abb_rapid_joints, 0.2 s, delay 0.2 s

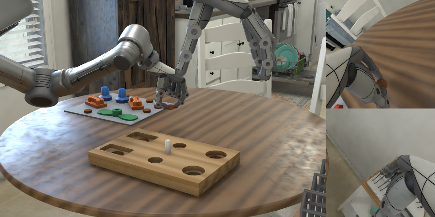R joints 84 93 -56 105 -102 91 -119, 562 -411 329, -1 0 -100, 87 -50 -1, 104, tips 9 -10 133, 25 112 135, 7 113 135, -11 113 131. L joints 46 32 -33 101 27 -92 47, 726 189 76, 0 0 -100, -100 -3 0, 11, tips 16 -29 122, 18 -66 124, 7 -48 68, -11 -46 60. Torso joints 601. Base. Camera 242 -993 470, 34 89 -30, 93 -36 -1
T_ROB_R: MoveAbsJ [83.5,93.0,-55.8,105.1,-101.6,90.9,-119.4], vmax, fine, tool0;
T_ROB_R: g_MoveTo 103.7;
T_ROB_R: Set_thumb [8.8,-10.0,133.1];
T_ROB_R: Set_index [24.9,112.3,134.9];
T_ROB_R: Set_middle [6.5,112.7,135.3];
T_ROB_R: Set_ring [-11.4,113.1,131.3];
T_ROB_L: MoveAbsJ [45.7,31.8,-32.6,101.2,26.7,-91.9,47.4], vmax, fine, tool0;
T_ROB_L: g_MoveTo 11.3;
T_ROB_L: Set_thumb [16.2,-29.4,122.5];
T_ROB_L: Set_index [18.5,-65.7,123.5];
T_ROB_L: Set_middle [6.9,-48.1,68.1];
T_ROB_L: Set_ring [-11.0,-46.2,59.7];
Set_torso [601.2];
Set_base [0.0,0.0,0.0];

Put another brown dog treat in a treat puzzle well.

T_ROB_R: Set_thumb [8.8,-9.9,133.1];
T_ROB_L: MoveAbsJ [48.3,23.6,-38.6,102.5,21.4,-97.6,54.6], vmax, fine, tool0;
T_ROB_L: g_MoveTo 0.0;
T_ROB_L: Set_thumb [16.2,-36.2,120.0];
T_ROB_L: Set_index [19.5,-59.3,121.1];
T_ROB_L: Set_middle [6.9,-48.2,68.0];
T_ROB_L: Set_ring [-10.9,-45.8,60.5];
Set_base [0.2,0.1,0.0];
